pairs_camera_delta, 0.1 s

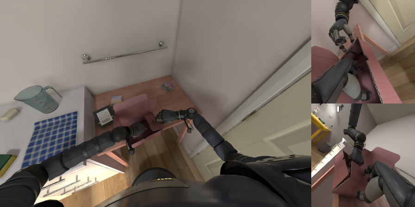R 14 125 692, -65 41 64, -76 -29 -59, 32, tips 15 14 124, 15 80 126, 6 43 74, -10 40 66, -21 39 59. L -109 200 702, -13 43 89, -84 43 -33, 46, tips 12 -6 124, 14 -89 125, 6 -44 72, -10 -41 64, -21 -39 59. Base. Head -10 52. Camera 691, 0 -62 -79

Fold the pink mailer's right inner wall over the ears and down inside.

R: position x=-12 y=+3 z=+1 rotation rx=+3.3 ry=+5.4 rz=-6.5 thumb thumb_x=+0 thumb_y=-1 thumb_z=+0 index index_x=+0 index_y=-1 index_z=+0 middle middle_x=+0 middle_y=+0 middle_z=+0 ring ring_x=+0 ring_y=+0 ring_z=+0 little little_x=+0 little_y=+0 little_z=+0 | L: position x=-7 y=+11 z=+13 rotation rx=-0.4 ry=+0.4 rz=-0.1 grip=-1 thumb thumb_x=+3 thumb_y=-1 thumb_z=+0 index index_x=+1 index_y=+2 index_z=+1 middle middle_x=+0 middle_y=+0 middle_z=+0 ring ring_x=+0 ring_y=+0 ring_z=-1 little little_x=+0 little_y=+0 little_z=+0 | base forward=+0 left=+0 turn_left=+0.0
